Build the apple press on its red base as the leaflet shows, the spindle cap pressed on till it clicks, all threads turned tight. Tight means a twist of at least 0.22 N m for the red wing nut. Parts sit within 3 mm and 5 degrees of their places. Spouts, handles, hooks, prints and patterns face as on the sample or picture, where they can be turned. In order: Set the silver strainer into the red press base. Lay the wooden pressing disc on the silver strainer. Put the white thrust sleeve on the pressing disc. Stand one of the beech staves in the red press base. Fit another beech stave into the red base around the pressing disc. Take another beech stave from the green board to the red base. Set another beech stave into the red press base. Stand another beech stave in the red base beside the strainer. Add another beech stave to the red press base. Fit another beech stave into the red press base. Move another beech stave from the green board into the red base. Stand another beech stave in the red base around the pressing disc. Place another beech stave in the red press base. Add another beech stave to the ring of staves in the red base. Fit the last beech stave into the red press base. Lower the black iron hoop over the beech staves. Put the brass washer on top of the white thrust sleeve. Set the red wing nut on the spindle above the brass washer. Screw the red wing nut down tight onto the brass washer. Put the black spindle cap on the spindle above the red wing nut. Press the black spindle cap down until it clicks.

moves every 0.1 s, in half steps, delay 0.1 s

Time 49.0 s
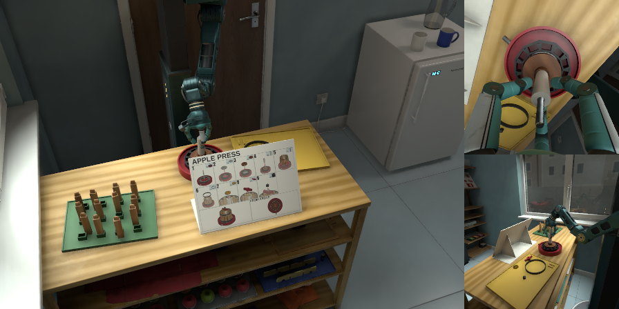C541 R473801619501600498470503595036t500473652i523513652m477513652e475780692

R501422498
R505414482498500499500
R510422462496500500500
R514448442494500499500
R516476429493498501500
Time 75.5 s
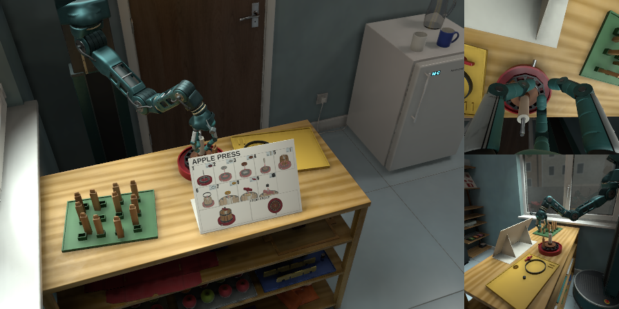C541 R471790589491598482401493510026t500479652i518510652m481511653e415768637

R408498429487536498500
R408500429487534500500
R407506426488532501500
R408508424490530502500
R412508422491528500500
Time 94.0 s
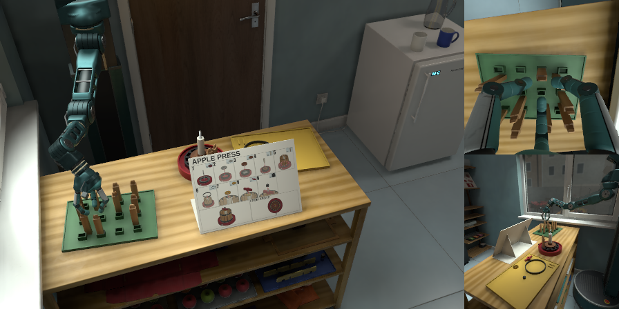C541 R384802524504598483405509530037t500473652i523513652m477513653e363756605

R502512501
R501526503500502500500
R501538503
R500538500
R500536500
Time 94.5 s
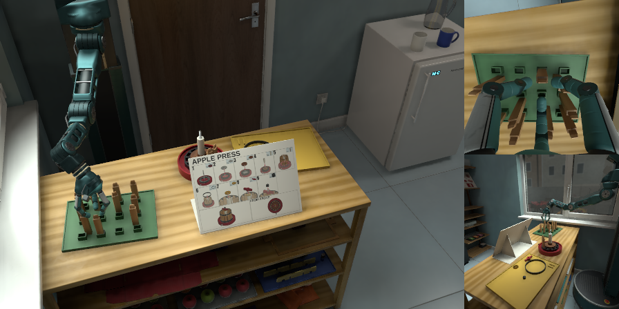C541 R384807525503598483405509531037t500473652i523513652m477513653e363758606

R500530500
R500520500
hold
hold
hold
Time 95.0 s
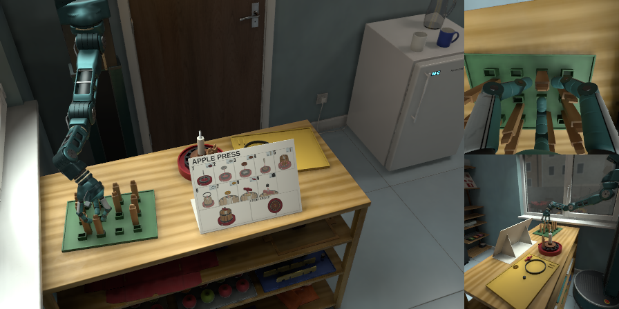C541 R384813524503598483405509531037t500473652i523513652m477513653e363758606

Rt500504500i496498500m505497499
hold
Rt500504501m505497500
Rt500504500i496498500m504498500
Rt500502500i498499500m501500500
Rt500503498i495497498m504498498
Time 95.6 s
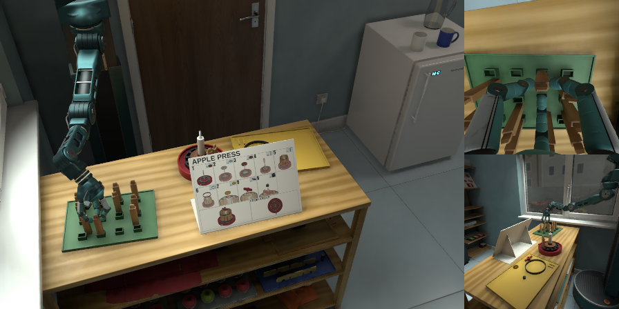C541 R384813524503598483405509531026t500478652i519511652m483510652e363758606

R500488500t500503499
R500470500m504498499
R506444510
R516426531500496500500t500503499
R531422554500492500500
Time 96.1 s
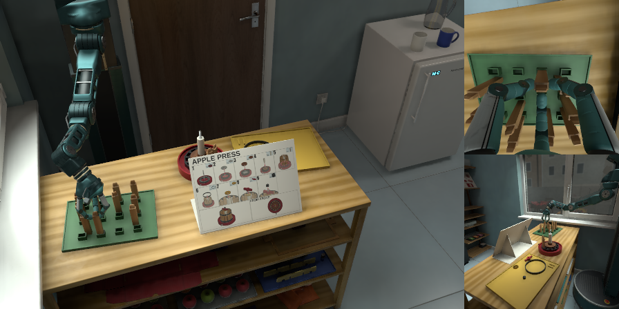C541 R385805526504598483405509531022t500479652i518510652m487508651e364760607

R545430570500490500500
R559442582503490499500
R567454585503488499500
R571462585502486501500
R576470585502486501500
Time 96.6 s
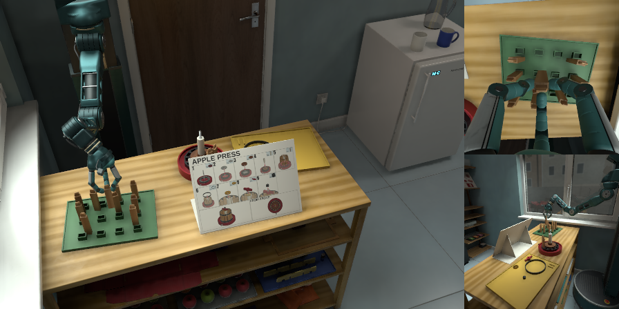C541 R398789545505598483403509522021t500479652i518510652m487507651e371771614

R580476585502486501500
R582482586503488499500
R582488586503488499500
R579492587502488501500
R577496586502486501500
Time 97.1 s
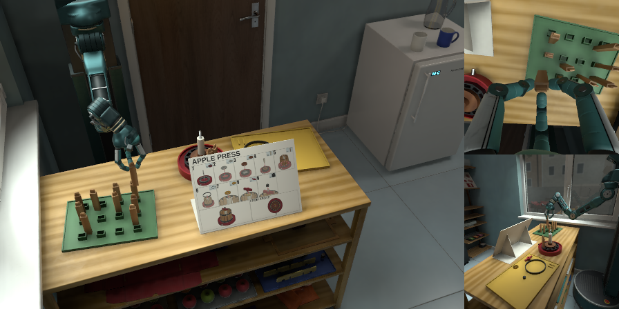C541 R418784567507598484401509511021t500479652i518510652m487507651e383777622

R576500588502488501500
R575506587503488499500
R574508589501488498500
R570512592500488500500
R569516593500490500500
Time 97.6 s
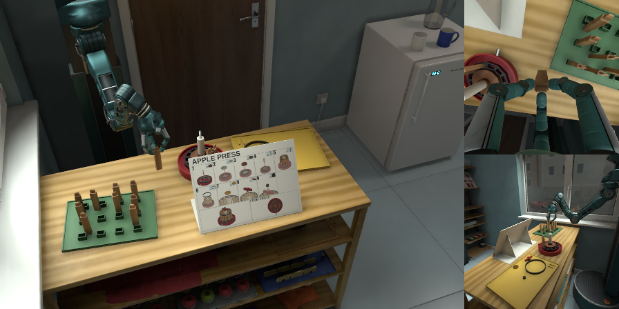C541 R437785590508598485400509500021t500479652i518510652m487507651e394783633

R566520596502490501500
R562520594501490498500
R558524597501490498500
R555528600501492498500
R549530599500492500500
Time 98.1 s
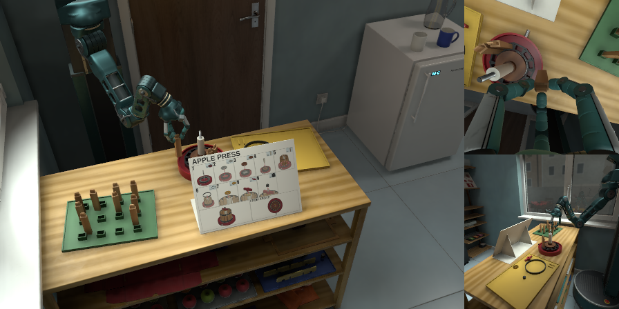C541 R452791615510599486401509491021t500479652i518510652m487507651e401789649

R544532594500492500500
R534532578500494500500
R522530554501496498500
R510522530i497497499
R502512510
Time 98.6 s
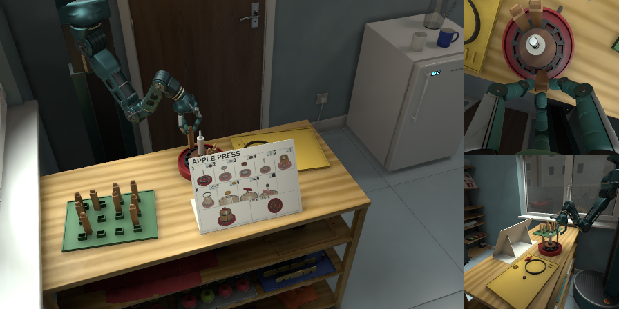C541 R461799634511598486401509486021t500479652i518510652m487507651e401794661

hold
hold
R500500500
R501504498500498500500
R504512496502496501500
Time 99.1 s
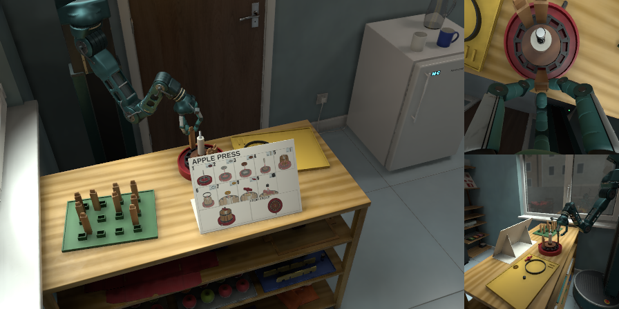C541 R461800635511598486401509486021t500479652i518510652m487507651e400795661

R504518493502496501500i497497499
R503516495i497497499
R501512498i497497499
R500510500i497497499
R500510500i497497499
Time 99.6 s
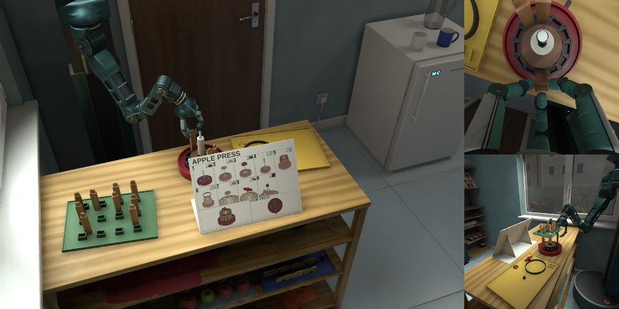C541 R462803634511599487402509484021t500479652i518510652m487507651e399796661

Ri497497499
Ri498497498
Ri497497498
Ri498497499
Rt500509496i491493495m507496496
Rt500517492i481487488m516491489
Rt500523488i472482481m523487483
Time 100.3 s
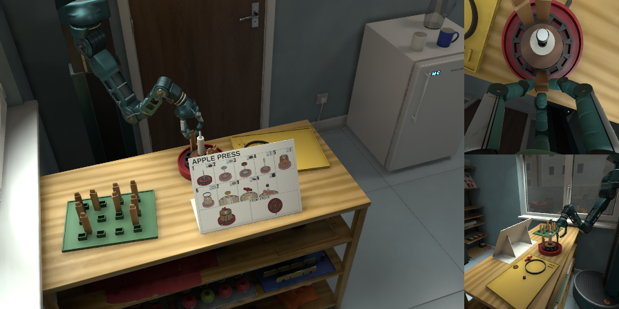C541 R462804634511599487402509484017t500480652i517510652m491505649e399796662

R500500500i473483481m517490487
R500506500t500522488i473483481m511494492
R500516500t500517491i479486487m504497497
R499526502499500502500t500517492i480486488m504498498
R499530502t500519490i477484485m507496495
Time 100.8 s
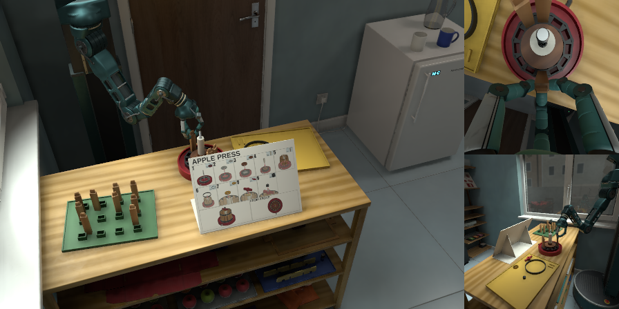C541 R462805634511598487402509484011t500481651i517510651m498501644e397797662

R500528500t500521488i474483482m510494493
Rt500522488i473482481m511494492
R500512500501502503500i473482481
Ri473482481
Ri473481481
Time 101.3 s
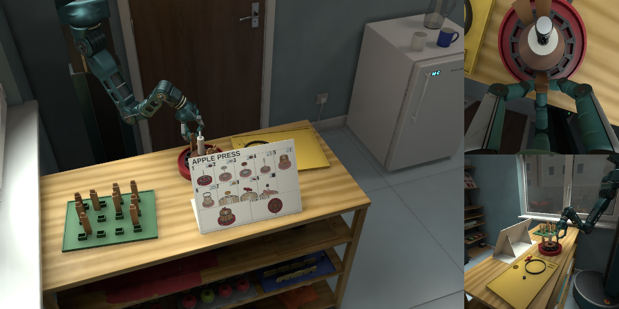C541 R462808634511598486402509485010t500481651i517510651m498501644e396798663

Ri473481481m510494493
R498506499t500511495i486490492m505497497
R498500499t500499500i499500500m501500500
R500498500i501500500m499500500
Rt500499500i501501500m499501500
R500488500t500499500i501501500m498501500
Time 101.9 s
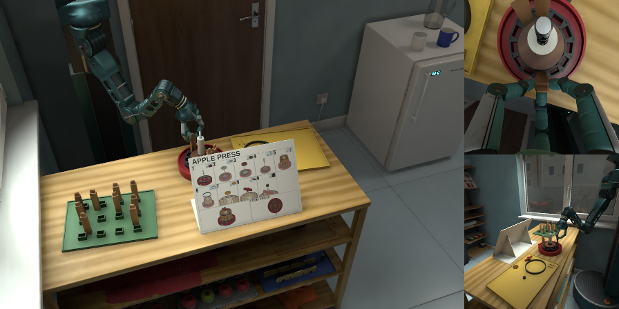C541 R462808634510599487401508485015t500479652i519511652m497502645e397797663

R500470500m498501500
R497448492t500499499
R489434477500504500500m498501500
R478440451502510501500t500503501i497498501m490506508
R466460422504518502500t500502502
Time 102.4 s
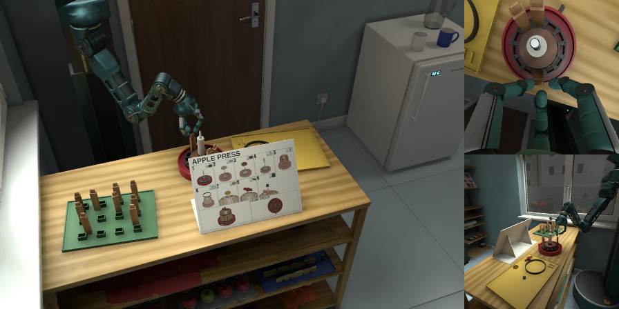C541 R460796629510599486401508488019t500478651i519511652m493504647e402792657

R456480401504526504500t500502501i496498500
R452488395504530504500i499499499m498501501
R452490395505532503500t500506498i493496497m506497497
R451492397505534503500t500502500i498499500m499500500
R451494397507536504500t500503499i497498499m504498499
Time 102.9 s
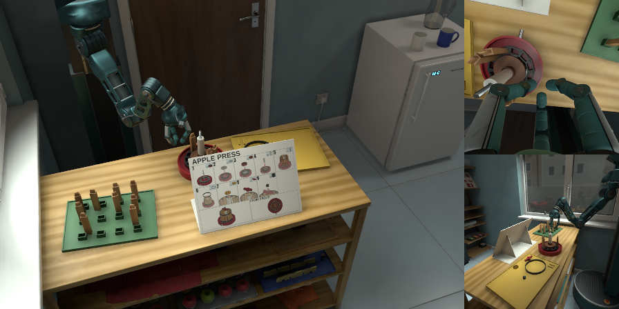C541 R448792603504599490401505514013t500483652i513507651m489507651e400786642

R451496397507538504500t500507497i491495495m509495495
R451500397505538503500t500501500i499500500m501500500
R451502399505538503500t500498502i504502503m495503503
R448504400505538503500
R448504400506536501500
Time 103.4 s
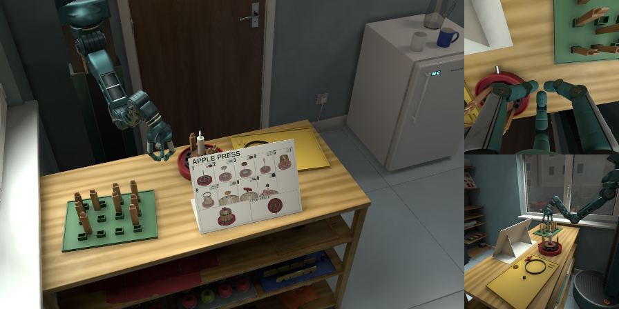C541 R436792577498600497412500547014t500484652i513508652m488507652e395779629

R446506399504534500500i501501500m498501500
R446506399504532500500
R446508399504528500500
R446506399504526500500
R447508401503524499500
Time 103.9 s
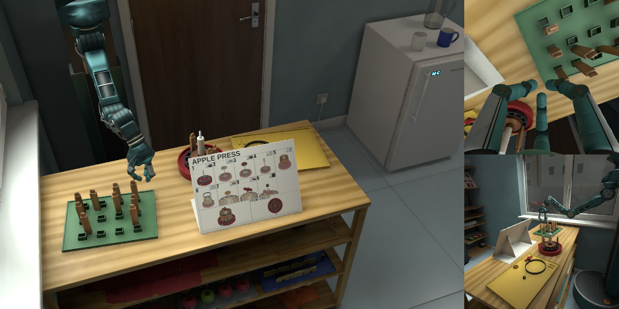C541 R422794551498600503427496569017t500483653i514508652m486508652e388766616

R448508404501522498500
R457512422500516500500
R471514447500510500500
R488514471
hold
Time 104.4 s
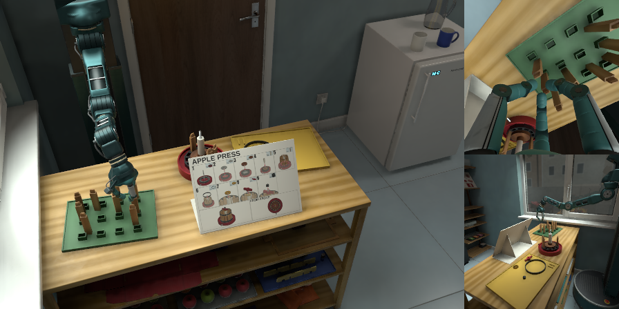C541 R413797534499600506437495577017t500483653i514508652m486508652e384751606

R501502498
hold
hold
R500514500
R500530500
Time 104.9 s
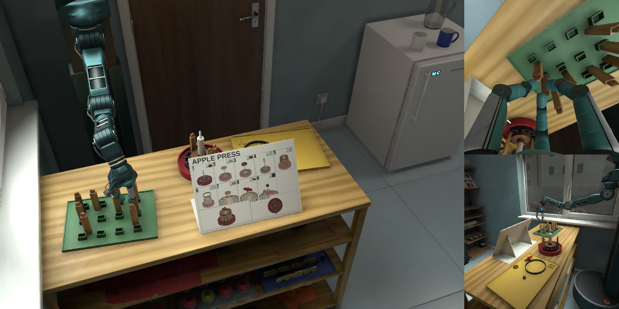C541 R413798534499600505437496577017t500483653i514508652m486508652e384752607

R500542500
R500542500
R500540500
R500532500
R500518500
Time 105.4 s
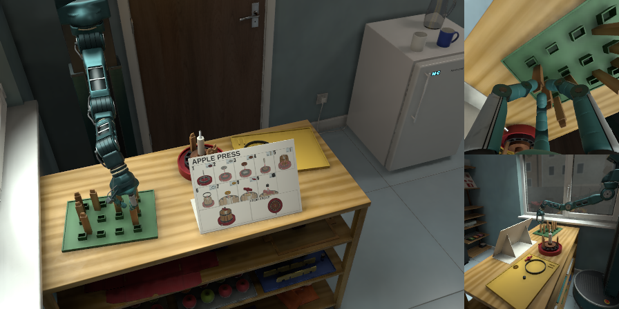C541 R413808534499600505437495577017t500483653i514508652m486508652e383754607

hold
R500500500
hold
Rt500503500i498499500m502499500
Rt500506500i496498500m504498500
hold
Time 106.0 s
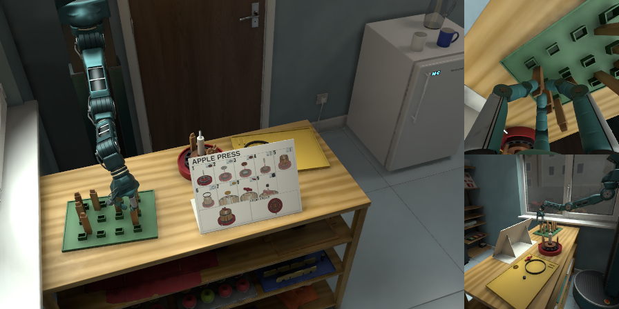C541 R413809534499600505437495577013t500486653i513507652m487507652e383754608

Rt500504500i496498500m504498500
Rt500502499i497498499m503498499
hold
Rt500503499i498499499m504498498
R500490500i498499499
